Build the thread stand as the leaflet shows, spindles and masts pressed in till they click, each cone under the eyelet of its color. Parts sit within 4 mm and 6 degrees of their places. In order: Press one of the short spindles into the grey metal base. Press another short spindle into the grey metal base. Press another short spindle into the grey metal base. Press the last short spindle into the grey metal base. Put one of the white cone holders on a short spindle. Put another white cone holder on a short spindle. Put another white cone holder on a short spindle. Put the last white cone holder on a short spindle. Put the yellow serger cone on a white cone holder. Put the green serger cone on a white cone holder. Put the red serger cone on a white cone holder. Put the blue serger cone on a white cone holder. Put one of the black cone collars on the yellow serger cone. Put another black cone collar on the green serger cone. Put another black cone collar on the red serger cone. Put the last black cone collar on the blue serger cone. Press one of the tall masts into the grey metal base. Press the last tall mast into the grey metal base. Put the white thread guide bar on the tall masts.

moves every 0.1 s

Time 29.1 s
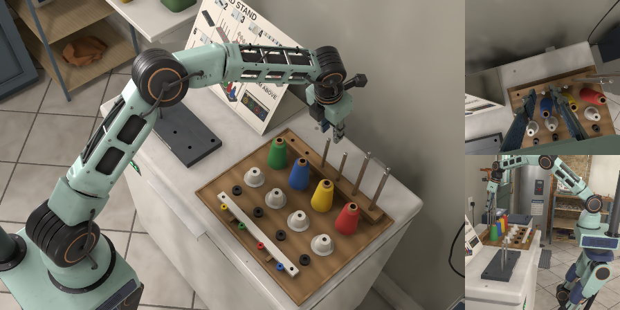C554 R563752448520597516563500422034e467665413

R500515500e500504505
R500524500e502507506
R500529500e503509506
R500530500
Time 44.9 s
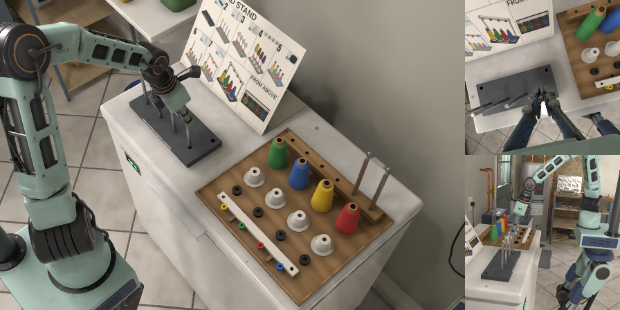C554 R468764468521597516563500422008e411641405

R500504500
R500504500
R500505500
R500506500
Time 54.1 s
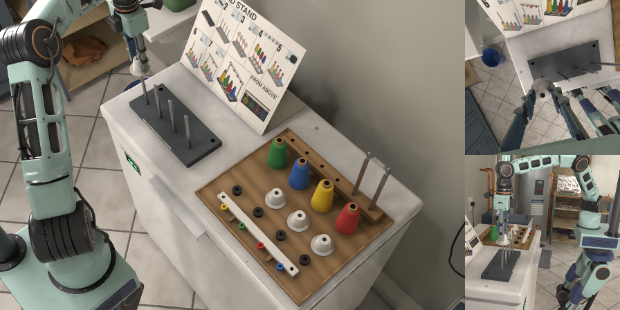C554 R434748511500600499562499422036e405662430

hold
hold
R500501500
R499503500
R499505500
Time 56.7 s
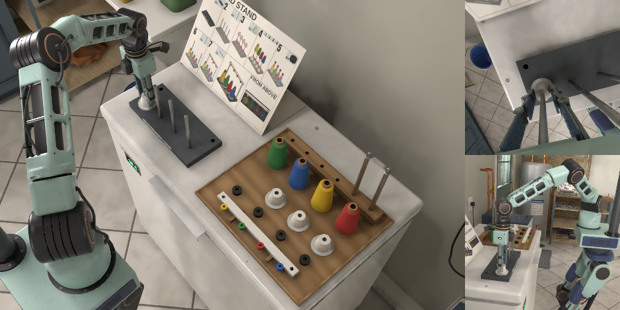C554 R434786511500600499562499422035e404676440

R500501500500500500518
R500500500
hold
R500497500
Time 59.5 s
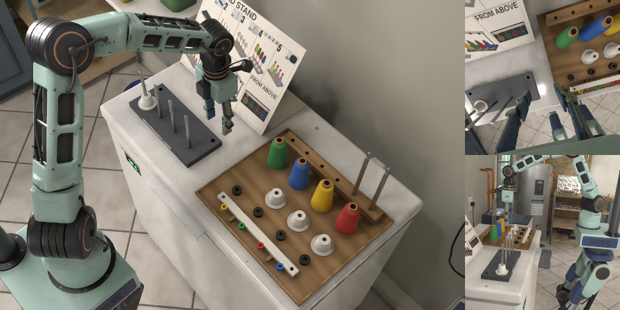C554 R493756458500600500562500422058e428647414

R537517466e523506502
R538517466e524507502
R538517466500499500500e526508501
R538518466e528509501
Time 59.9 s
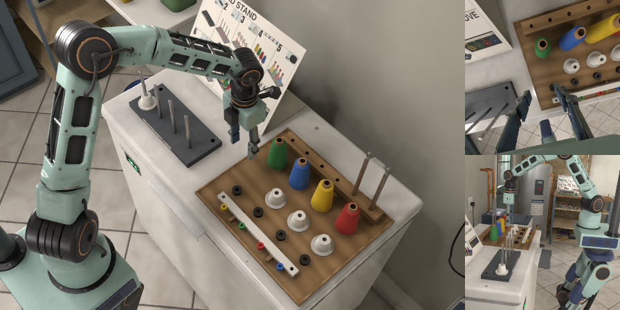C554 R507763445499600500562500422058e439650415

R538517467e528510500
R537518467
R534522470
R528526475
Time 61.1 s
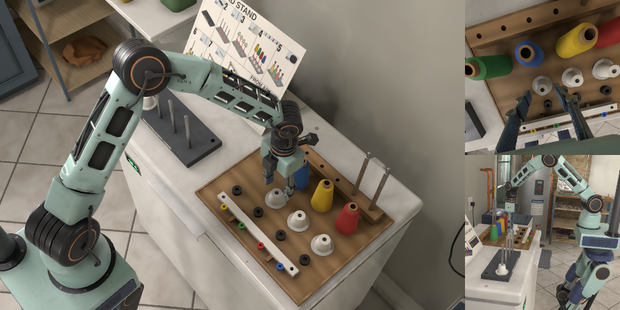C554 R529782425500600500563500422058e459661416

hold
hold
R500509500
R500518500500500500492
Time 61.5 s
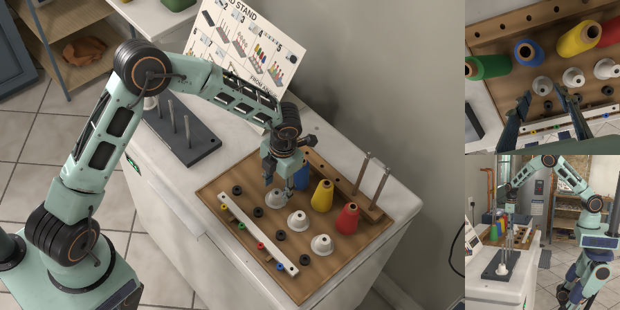C554 R529785425499600500563500422058e460662416

R500519500
R500515501500500500471
R499509501
R500504500
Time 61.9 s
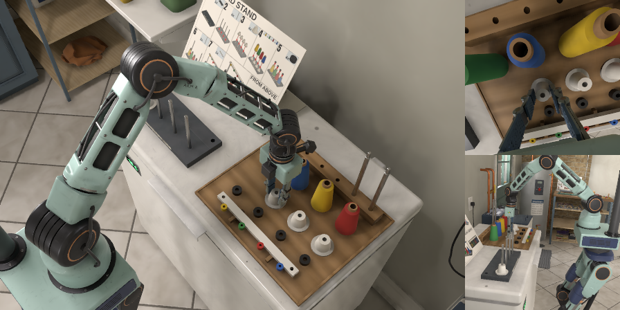C554 R529790425500600500563500422036e462665417

hold
hold
R500492500500500500490e495497501
R499481500e490491499
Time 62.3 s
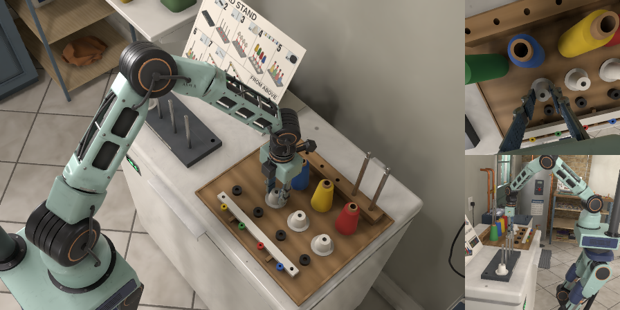C554 R529788425500600500563500422035e461664418

R497466502e485484494
R495456504e480479491
R488454510e476478492
R482457516e473479493
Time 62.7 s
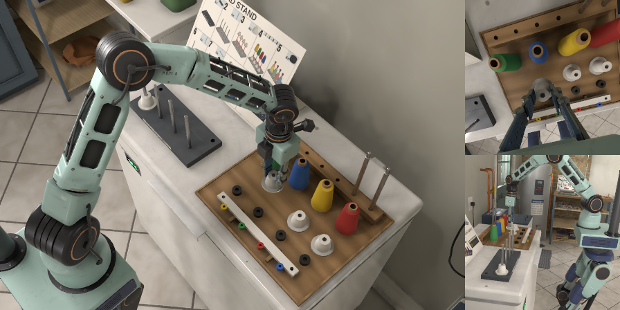C554 R526772427500600500563500422035e453656414

R475463522e471482495
R469469527e470485495
R465477530e471488497
R463482531
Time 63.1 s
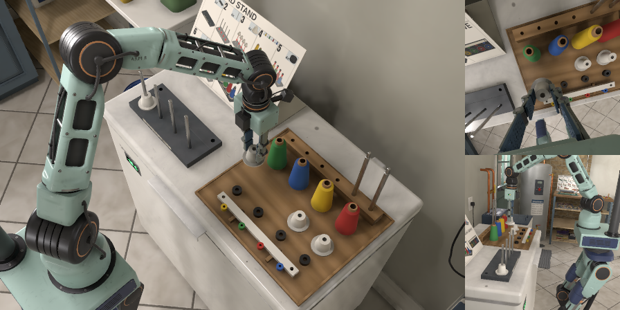C554 R512757440500600500563500422035e440649412

R462485532
R463487532
R463487532
R462486532
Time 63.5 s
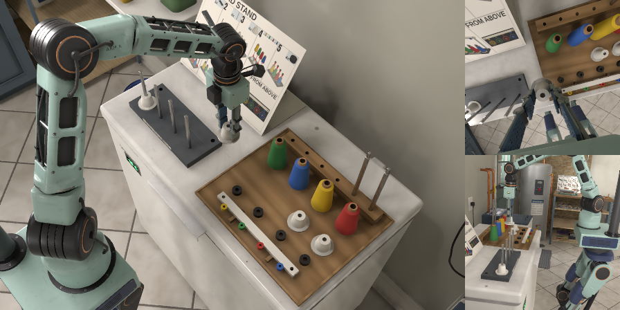C554 R495751454500600499563500422035e429645411

R461486532e479497500
R462487532e480499502
R462487533e482500502
R463487532e484501503
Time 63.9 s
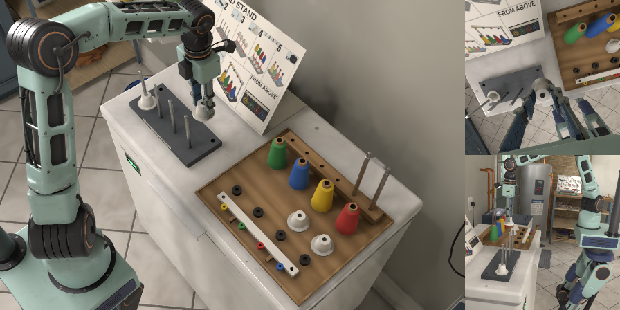C554 R478745468500600499563499422035e421644411

R462487532
R463487531
R462486532
R462487532
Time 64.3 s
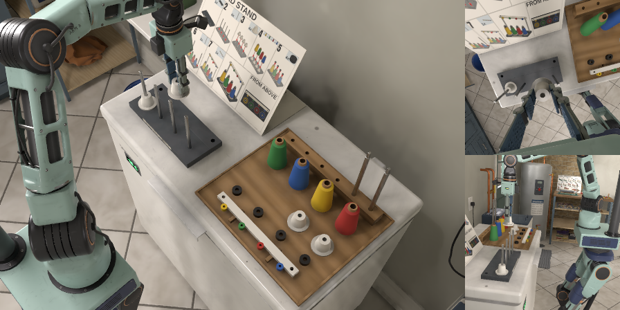C554 R462739482500600499563499422035e414646413

R462492532
R463498531
R469509526e488512515
R478520519e490513514
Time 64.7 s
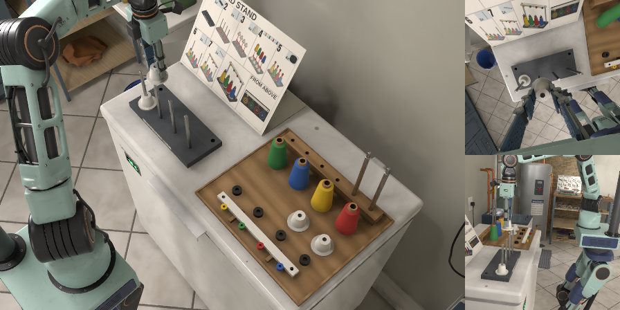C554 R447740495500600499563499422035e409650419

R488524511e494510511
R496521504
R499514501
R500507500
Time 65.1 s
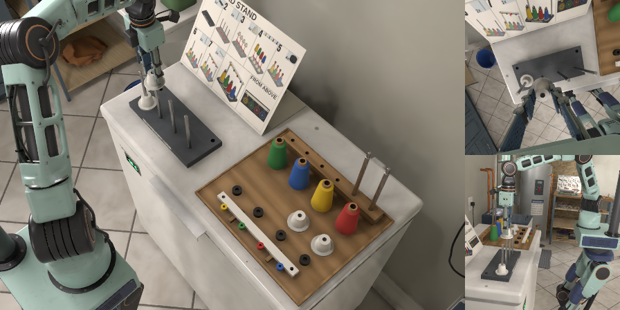C554 R445748497500600499563500422035e407653422

R500503500
hold
hold
hold
R500502499
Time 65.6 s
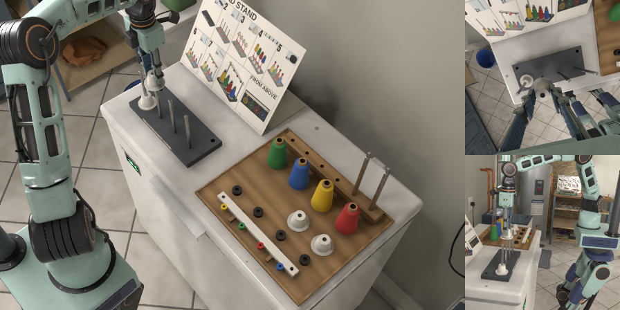C554 R445748497500600499563500422035e407653422

R500504499
R499505500
R500505500
R500505500
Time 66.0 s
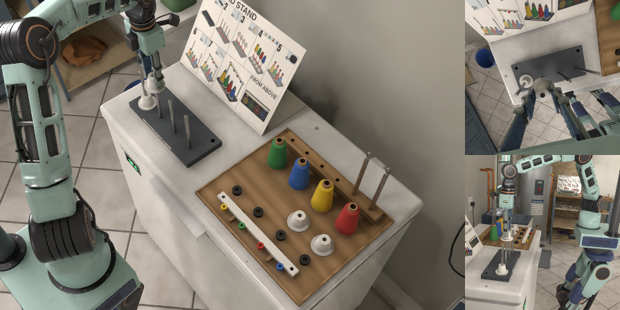C554 R445751496500600499563499422035e407654423

R500505500
R500505500
R500505500
R500503500
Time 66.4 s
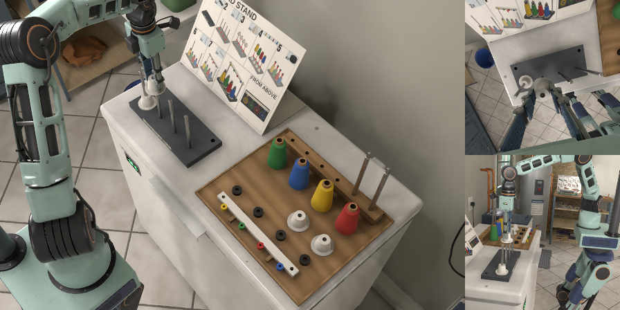C554 R445753496500600499563500422035e407654423

hold
hold
R500509500
R500520500
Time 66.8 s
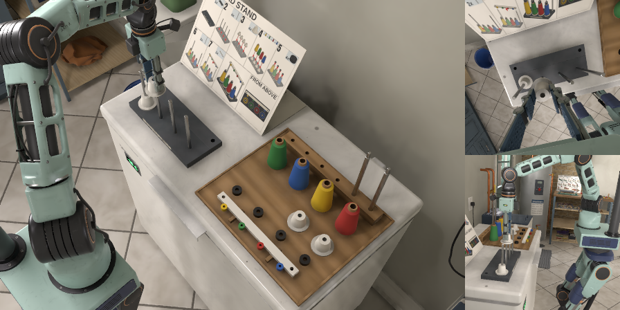C554 R445754496500600499563500422035e407655424

R500531500
R500538500
R500541500
R500541501e498516515
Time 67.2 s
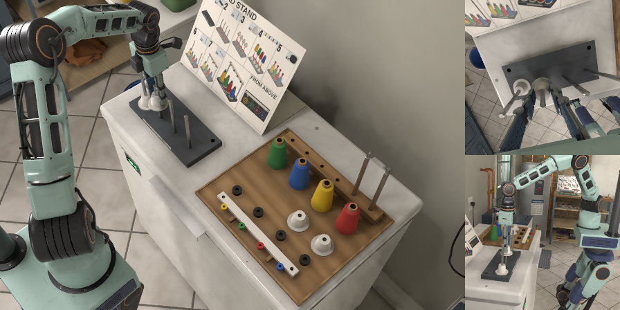C554 R445770496500600499563499422035e407660429

R501540500
R500536500
R500527500
R500517500
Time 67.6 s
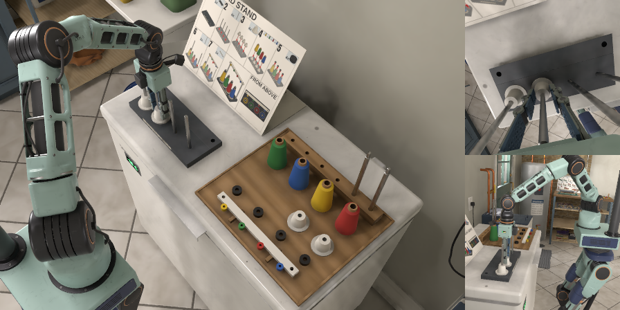C554 R445786497500600499563499422035e408666435

R500508500
hold
hold
R499502500500500500518
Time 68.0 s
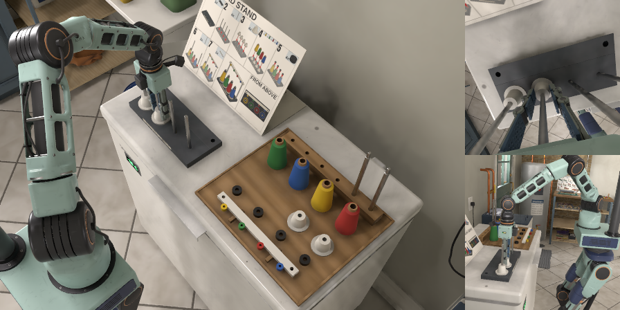C554 R445786497500600499563499422036e408667435

R499500500
R500499500
R500496500
R500489500
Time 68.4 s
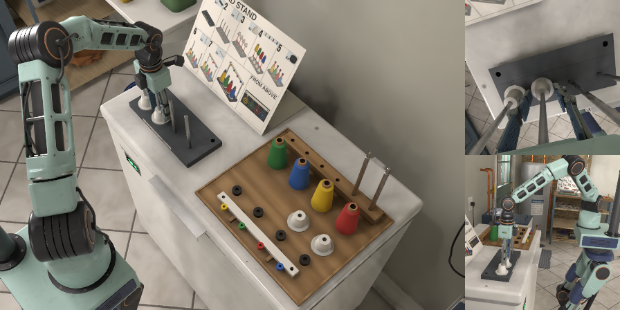C554 R445786496500600499563499422054e408667435

R500478500
R500463499
R501452499
R502446499e498481482
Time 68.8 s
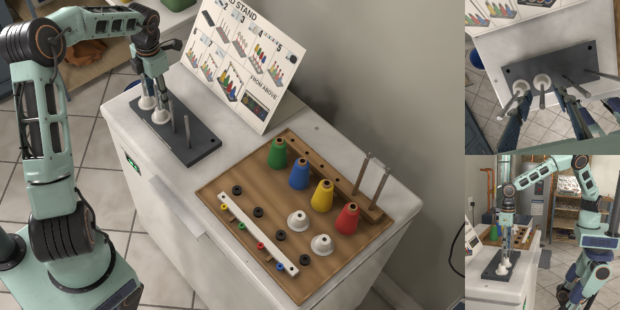C554 R445768496500600500563500422054e407660429

R503445498e499483482
R503446496e502483482
R505445495e504484483
R508446493e505486484
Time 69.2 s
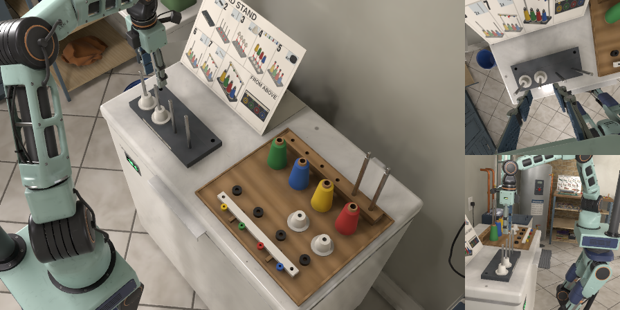C554 R447744494500600500563500422054e408652421

R511447490e507487484
R517452485e509487484
R523461480e510488484
R529479475e511489485
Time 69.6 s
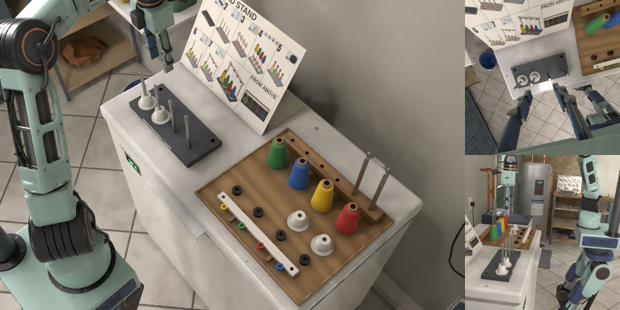C554 R456725487500600500563500422054e411646413

R533496470e511491486
R536511467e511493489
R537519467500500500504
R538522467
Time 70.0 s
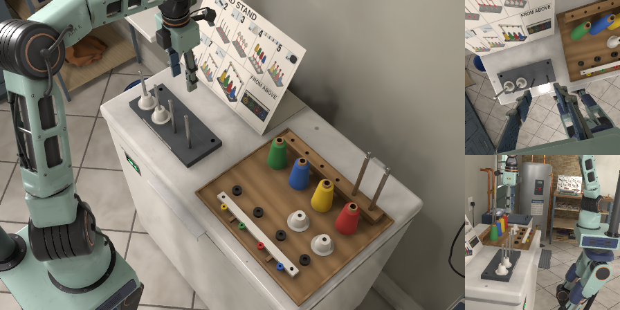C554 R471730473499600500563500422058e416642407

R538523466
R538523466
R537522467
R538522466
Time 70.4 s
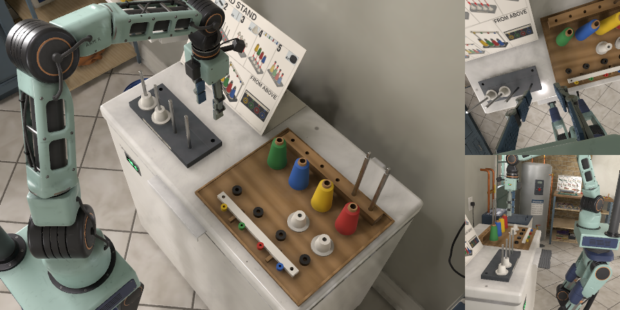C554 R488740458499600500563501422058e423641405

R539522466e515504506
R538521467
R537522466
R538522466
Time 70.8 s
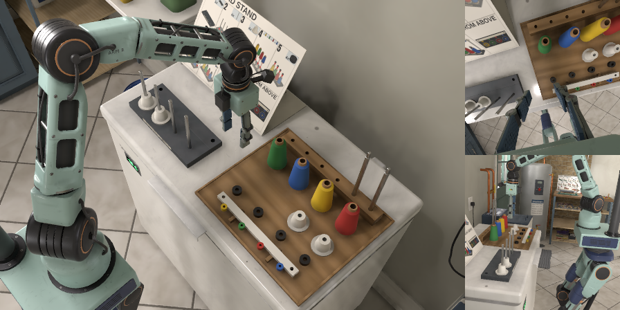C554 R504750443499600500563501422058e431644408

R538522466
R537522467
R538522466
R537521467e528515505
